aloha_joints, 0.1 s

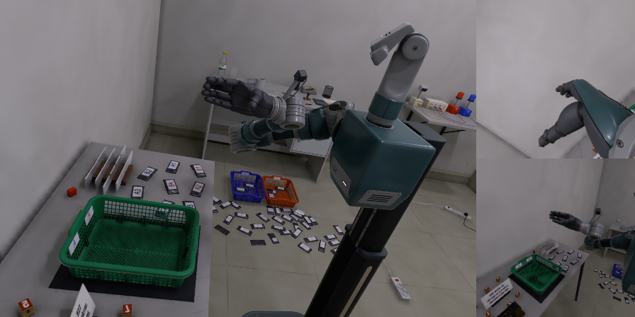R joints 56 23 -48 143 -10 -83 140, 467 45 545, 57 80 17, 80 -59 12, 96, tips 15 -12 123, 21 106 124, 4 106 125, -13 107 122, -28 104 102. Torso joints 764. Base. Camera 587 741 784, -21 -85 -49, -97 12 21
[0.969, 0.396, -0.833, 2.500, -0.179, -1.449, 2.440, 1.00, 0.015, -0.012, 0.123, 0.021, 0.106, 0.124, 0.004, 0.106, 0.125, -0.013, 0.107, 0.122, -0.028, 0.104, 0.102, 0.764, 0.000, 0.000, 0.000]

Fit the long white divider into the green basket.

[0.971, 0.399, -0.834, 2.498, -0.174, -1.447, 2.434, 1.00, 0.015, -0.012, 0.123, 0.021, 0.106, 0.124, 0.004, 0.106, 0.125, -0.013, 0.107, 0.122, -0.028, 0.104, 0.102, 0.764, 0.000, 0.000, 0.000]
